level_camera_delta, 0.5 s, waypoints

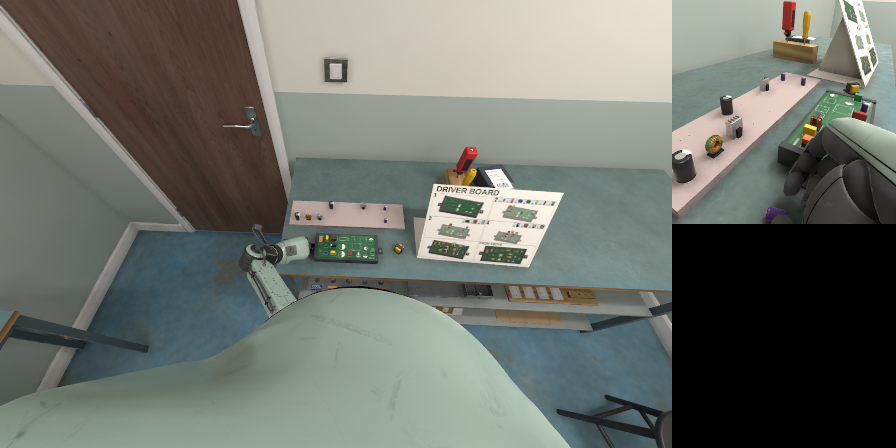R -149 920 497, -6 86 51, 99 -2 14, 11, tips 22 35 129, 23 78 130, 8 52 90, -13 49 79. Base. Camera 936, 0 84 54, 100 0 0

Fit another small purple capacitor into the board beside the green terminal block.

R498518506500501500499t500500500i500500500m500500499r500500500 B500500500
